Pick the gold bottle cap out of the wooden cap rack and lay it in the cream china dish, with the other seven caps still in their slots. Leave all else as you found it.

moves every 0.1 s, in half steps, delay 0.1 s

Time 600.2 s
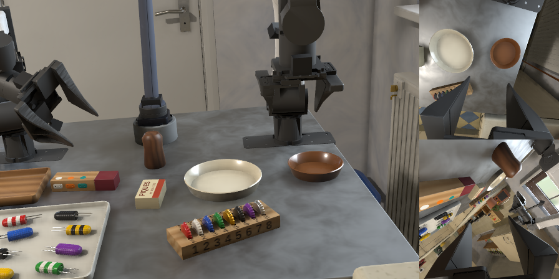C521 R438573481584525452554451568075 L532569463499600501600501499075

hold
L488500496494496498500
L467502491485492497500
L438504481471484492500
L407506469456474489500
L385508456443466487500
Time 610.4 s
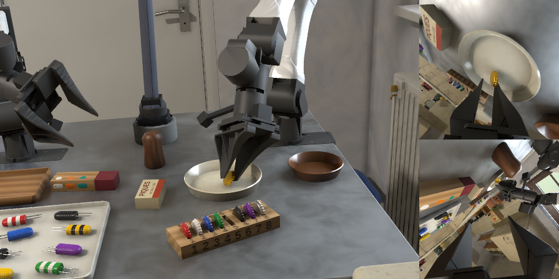C521 R438573481584525452554451568075 L501597463480578441581547534024

L505442518
L508412527496498499527
L509390533
L511382537497498500516
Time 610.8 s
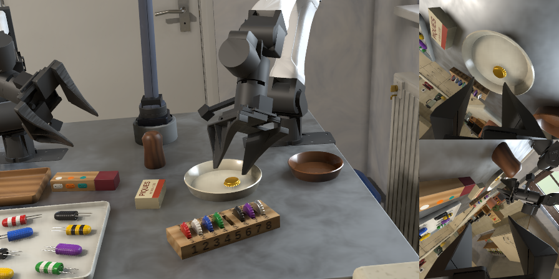C521 R438573481584525452554451568075 L501591464479577440581548533062

L518400540
L523426540
L521456537
hold
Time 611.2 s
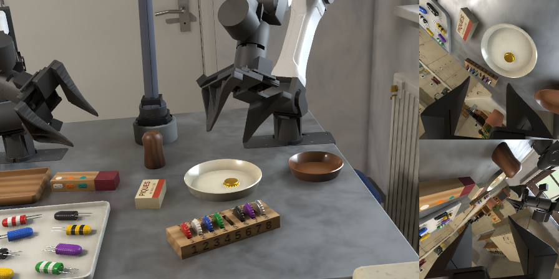C521 R438573481584525452554451568075 L501576467477574437580551531075

hold
hold
hold
hold
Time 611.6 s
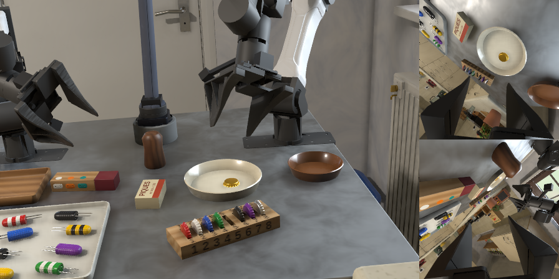C521 R438573481584525452554451568075 L503576470480578440582547533075

hold
hold
hold
hold
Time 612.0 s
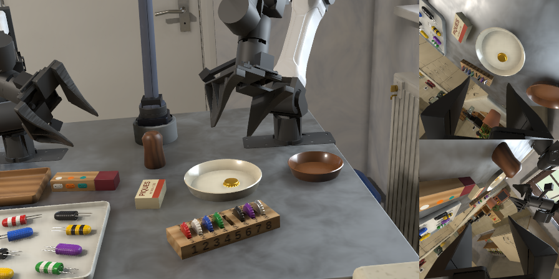C521 R438573481584525452554451568075 L503576470480578441582547534075

hold
hold
hold
hold
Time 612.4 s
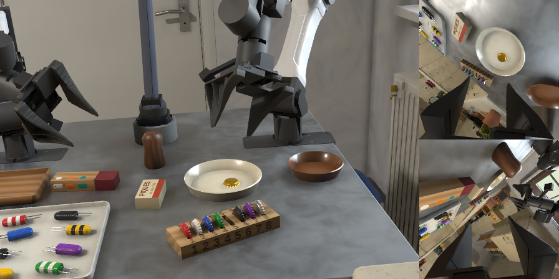C521 R438573481584525452554451568075 L503576470480578441582547534075

done
